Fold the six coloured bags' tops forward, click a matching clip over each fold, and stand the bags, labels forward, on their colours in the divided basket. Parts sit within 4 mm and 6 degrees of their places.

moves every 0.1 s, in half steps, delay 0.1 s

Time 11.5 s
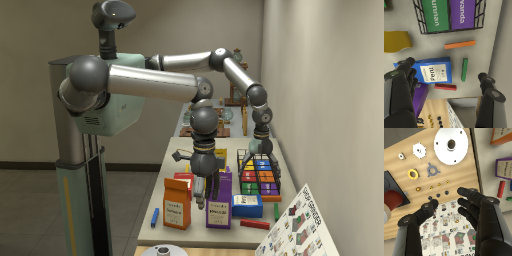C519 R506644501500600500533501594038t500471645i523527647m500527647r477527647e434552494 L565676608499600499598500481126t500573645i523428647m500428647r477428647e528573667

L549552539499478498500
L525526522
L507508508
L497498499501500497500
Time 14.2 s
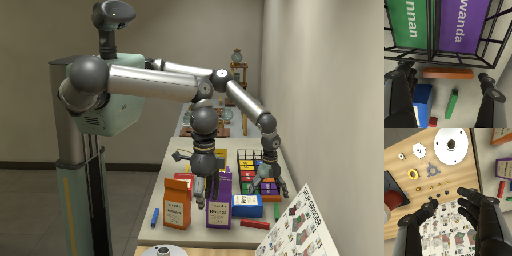C519 R505644501500600500533501594038t500471645i523527647m500527647r477527647e434552494 L574703616500600500600500496126t500573645i523428647m500428647r477428647e528593663

L500506500t500494500i500505500m500505500r500505500
L498506501t500491500i500508500m500508500r500508500
Lt500490500i500510500m500510500r500510500
Lt500491500i500510500m500510500r500510500
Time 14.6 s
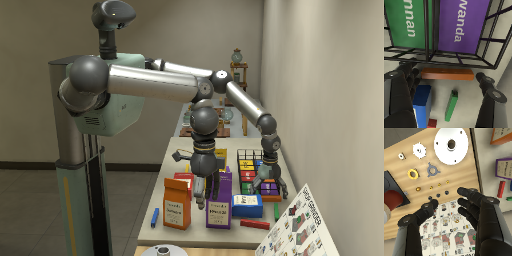C519 R506644501499600500533501594038t500471645i523527647m500527647r477527647e434552494 L574704615501600501600499495111t500565645i523436647m500436647r477436647e528594662

Lt500493499i500509499m500509499r500509499
Lt500495499i500503499m500503499r500503499
Lt500505500i500499500m500499500r500499500
Lt500501501i500499500m500502501r500499500
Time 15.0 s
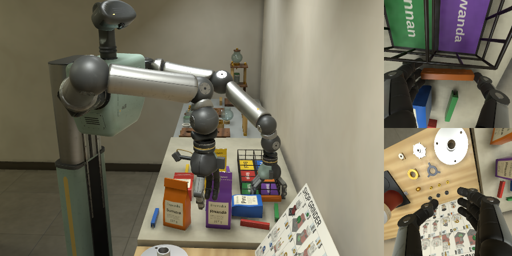C519 R506644501499600500533501594038t500471645i523527647m500527647r477527647e434552494 L574704615501600501600499495103t500561644i523444646m500440646r477444646e528594662

Lt500495503i500503501m500506502r500503501
Lt500487502i500508501m500510501r500508501
hold
L497494499500504500500i500506500m500510500r500506500
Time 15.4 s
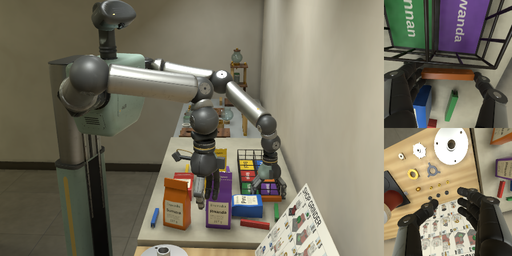C519 R506644501499600500533501594038t500471645i523527647m500527647r477527647e434552494 L574704615501600501600499495102t500560646i523447647m500441647r477447647e528594662

L500488496500512500500m500512501
L501488490499522498500t500491500i500503500m500514501r500503500
L502492485499532498500t500490500i500503500m500516501r500503500
L502496480500538500500t500492500m500513501
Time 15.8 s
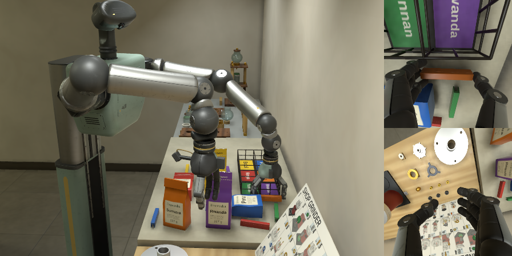C519 R506644501499600500533501594038t500471645i523527647m500527647r477527647e434552494 L575703613501600500599499484101t500559646i523451647m500440646r477451647e528593661

L502498480500540500500t500494500i500500499m500511501r500500499e492514463
L500504481500536500500t500496500i500498500m500510501r500498500e488520468
L501508486500530500500t500497500i500497500r500497500e486522469
L500506493500520500500t500497500m500509501e489520474
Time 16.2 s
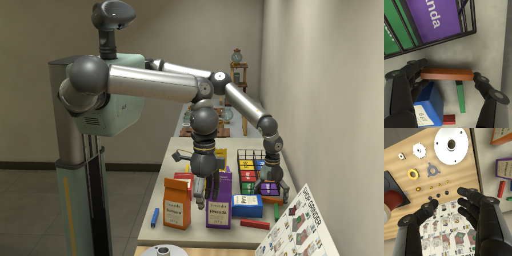C519 R505644501499600500533501594038t500471645i523527647m500527647r477527647e434553494 L575703608501600500590499457102t500560645i523452647m500440646r477452647e526594655

L497506499t500497501i500498500r500498500
L497504502500502500500t500497501m500508501
hold
Lt500497501i500499500m500507501r500499500
hold
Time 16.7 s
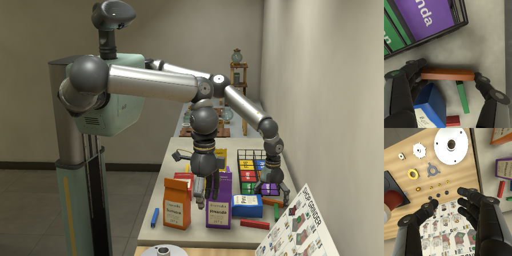C519 R505644501499600500533501594038t500471645i523527647m500527647r477527647e434552494 L576704608501600500587499452104t500562645i523449647m500441646r477449647e525597652

Lt500498501m500505501
Lt500499500m500502500
Lt500500499m500499500
Lt500501500
L497498502i500499500m500499500r500499500
Lt500502500i500498500m500499500r500498500
Lt500503500i500496500m500497500r500496500
Lt500505500i500490500m500494500r500490500
Lt500506500i500487500m500492501r500487500
Lt500508500i500486499m500491500r500486499
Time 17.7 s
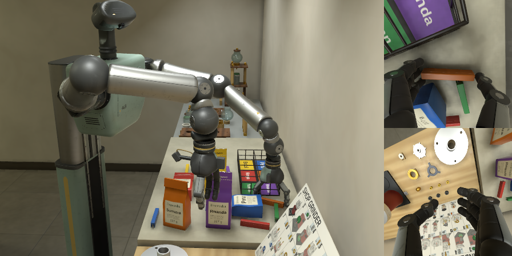C519 R506644501499600500533501594038t500471645i523527647m500527647r477527647e434552494 L576704608501600500587500452114t500566645i523442647m500435646r477442647e525597652

Lt500505500i500490499r500490499
Lt500502500m500498500
Lm500501501
hold
Lm500502500
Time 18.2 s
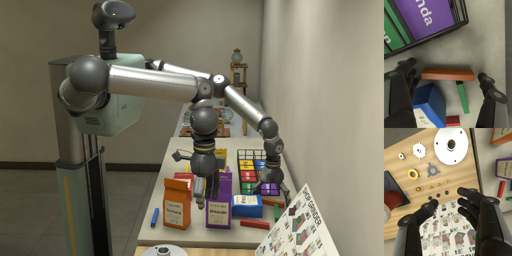C519 R506644501499600500533501594038t500471645i523527647m500527647r477527647e434552494 L576704608501600500587500452125t500571645i523430647m500429646r477430647e525597652

Lm500501500
L498496504
L498484504
L498468504
L498452504
L497446502
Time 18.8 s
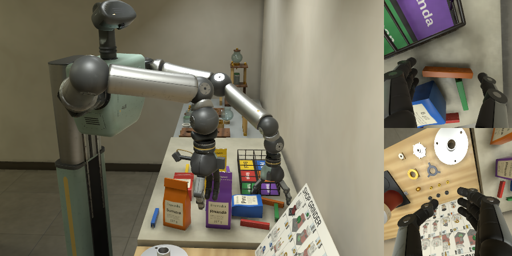C519 R506644501499600500533501594038t500471645i523527647m500527647r477527647e434552494 L576701608501600500588499452124t500572645i523430647m500430647r477430647e525594654

L497462502
hold
L498498504
hold
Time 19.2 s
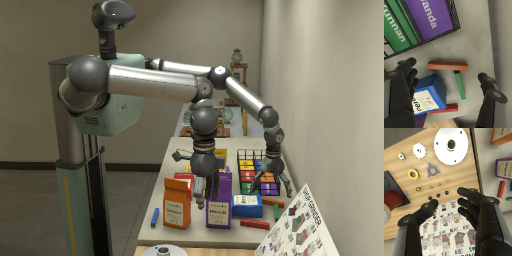C519 R505643501500600500533501594038t500471645i523527647m500527647r477527647e434552494 L575694608501600500588499452124t500572645i523430647m500430647r477430647e527589656

L498496501500504500500t500497500i500502500m500502500r500502500
L499476494500520500500t500494500i500505500m500505500r500505500
L498454485502540499500t500491500i500508500m500508500r500508500
L496442477502560499500t500490500i500510500m500510500r500510500
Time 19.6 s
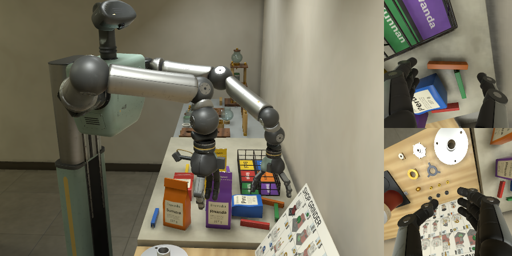C519 R506644501499600500533501594038t500471645i523527647m500527647r477527647e434552494 L576692607501600500584500446119t500569645i523433647m500432647r477433647e526588655

L493444476502574499500t500491500i500511500m500511500r500511500e490470476
L490452483503580501500t500493500i500511500m500511500r500511500e492476479
L485468495503582501500t500494500i500511500m500511500r500511500e496480493
L485494509504580500500t500494500i500511500m500511500r500511500e500488504
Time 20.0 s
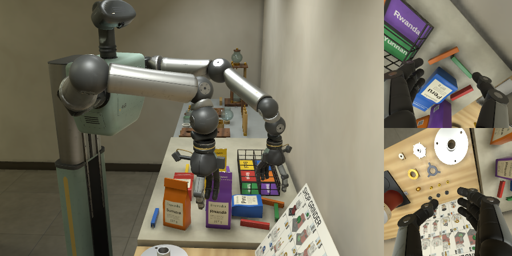C519 R506643501500600500533500594038t500471645i523527647m500527647r477527647e434552494 L575681602502600501547500412096t500559645i523445647m500445647r477445647e525580652

L490510518503578501500t500493500i500511500m500511500r500511500e502506508
L500530523504580502500t500492500i500512500m500512500r500512500e504528502
R499498503 L512542523503576501500t500491500i500511500m500511500r500511500e502538496
L513546518503564501500t500490500i500505500m500505500r500505500e497544488
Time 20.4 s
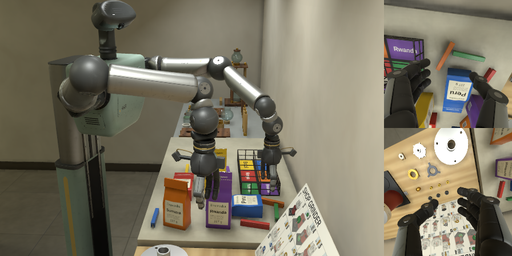C519 R505643501500600500533501594038t500471645i523527647m500527647r477527647e434553494 L574683604502600503489503401076t500552645i523459647m500458647r477459647e526579654

L513536511503550501500t500490500i500504500m500504500r500504500
L506522506502528499500t500490500
L500504504t500500499i500501500m500501500r500501500
Lt500497500i500503500m500504500r500503500
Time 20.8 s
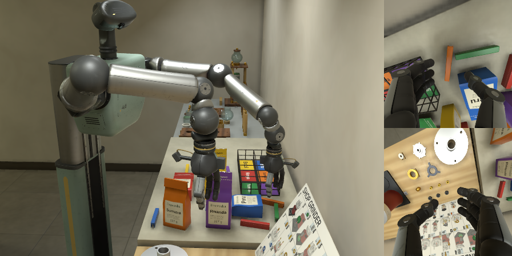C519 R506644501499600500533501594038t500471645i523527647m500527647r477527647e434552494 L576691606503600504454505411059t500542645i523465647m500465647r477465647e525585652

Lt500499500i500501500m500501500r500501500
Lt500495500
Lt500498500i500501500m500501500r500501500
L498510501i500502500m500502500r500502500
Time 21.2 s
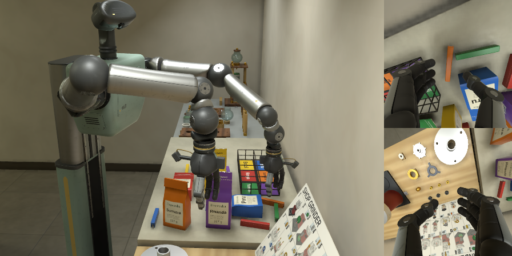C519 R506644501500600500533501594038t500471645i523527647m500527647r477527647e434552494 L576691607503600504454505411055t500539645i523466647m500466647r477466647e526585653

L498532501499500503500t500497500i500505500m500505500r500505500
L497548502t500493500i500508500m500508500r500508500
L495550503t500490500i500510500m500511500r500510500
L497540502t500488500i500512500m500512500r500512500
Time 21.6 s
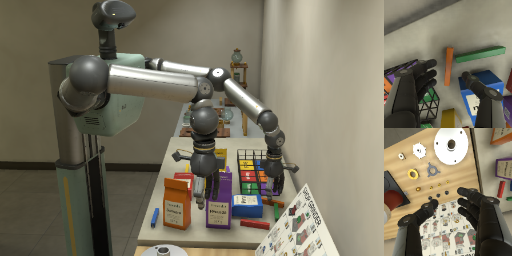C519 R505644501500600500533501594038t500471645i523527647m500527647r477527647e434552494 L576697606502600504454504411048t500536645i523471647m500471647r477471647e524591650

L498528504t500488500i500512500m500512500r500512500
L498514504t500488500i500512500m500512500r500512500
L498506504t500488500i500506500m500506500r500506500e493522492
Lt500490499i500503499m500503499r500503499e493522492
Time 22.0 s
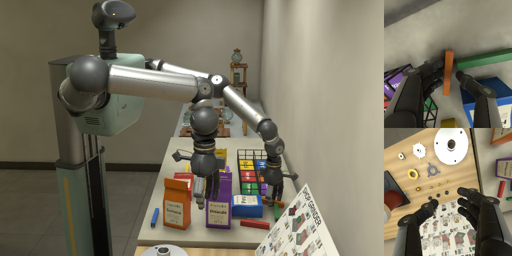C519 R506644501499600500533501594038t500471645i523527647m500527647r477527647e434552494 L576704606502600504454504411021t500523645i523484647m500484647r477484647e523596648

Lt500484493i500510496m500510496r500510496
Lt500473485i500518493m500518493r500518493
Lt500467479i500522490m500523490r500522490
hold
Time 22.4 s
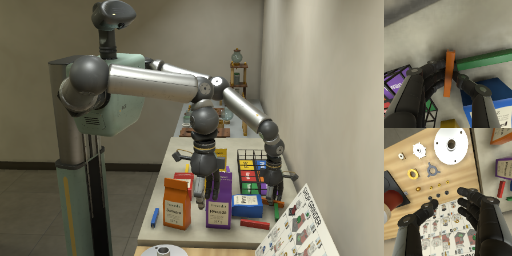C519 R506644501499600500533501594038t500471645i523527647m500527647r477527647e434552494 L576704606502600503454504411009t500516644i523489646m500489646r477489646e523598648

Lt500468480i500520491m500520490r500520491
Lt500469481i500519491r500519491
L496496505t500470482m500520491
hold
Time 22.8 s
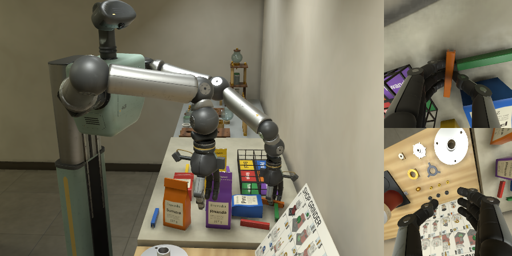C519 R506644501499600500533501594038t500471645i523527647m500527647r477527647e434552494 L576704606502600503454504411008t500515644i523489646m500489646r477489646e523598648

Lm500519491
Lt500471483i500519492
Lr500519492
L496494505
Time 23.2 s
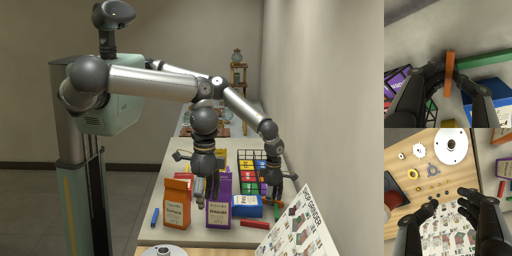C519 R506644501499600500533501594038t500471645i523527647m500527647r477527647e434552494 L576704606502600503454504411008t500515644i523489646m500489646r477489646e523597648

L492466507
L485434509
L460410515t500472484i500518491r500518491
L431404520
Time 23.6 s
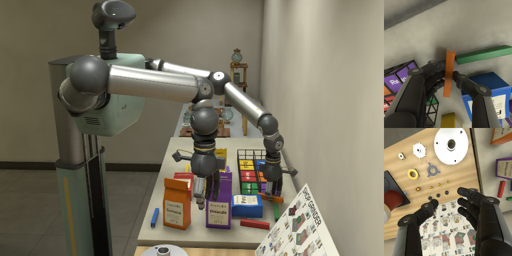C519 R506644501499600500533501594038t500471645i523527647m500527647r477527647e434552494 L575697607502600503454504411008t500515644i523489647m500489646r477489647e525591653

L410408516t500473485i500518492m500518492r500518492
L395416507501498502500
L385422491501496502500e497446527
L384428478503496501500e490436499
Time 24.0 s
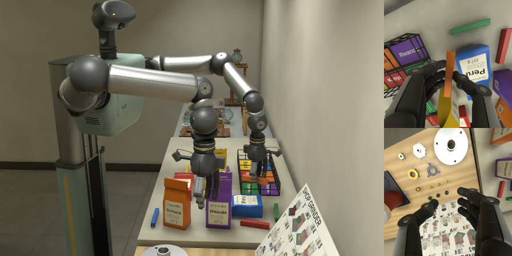C519 R505643501499600500533501594038t500471645i523527647m500527647r477527647e434552494 L557678610503600503454504411009t500516644i523489646m500489646r477489646e529576670

L383436467503496501500e485438474
L380442459503496501500e479438461
L380448455501496502500e477448449
L380450450501496502500e470448438
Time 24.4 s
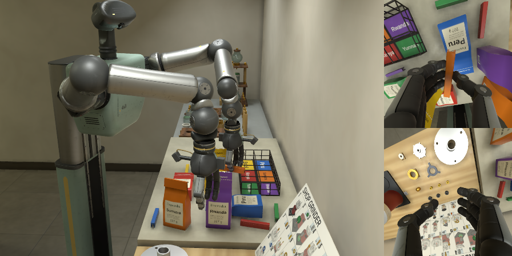C519 R505644501499600500533501594038t500471645i523527647m500527647r477527647e434553494 L533664603504600505457506410009t500515644i523489646m500489646r477489646e526562667

L381458448501496502500e468458431
L381466445
L381472440501498502500e465484421
L388478441e451472417
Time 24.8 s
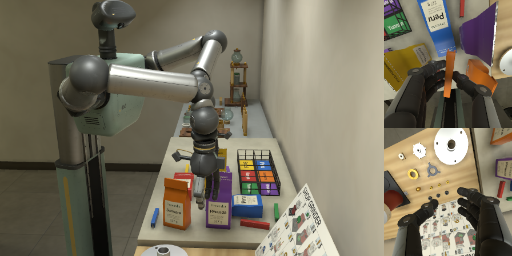C519 R506644501499600500533501594038t500471645i523527647m500527647r477527647e435552494 L507655592503600506459506409009t500515644i523489646m500489646r477489646e519553654

L409488452e455478432
L432496464
L461500481
hold
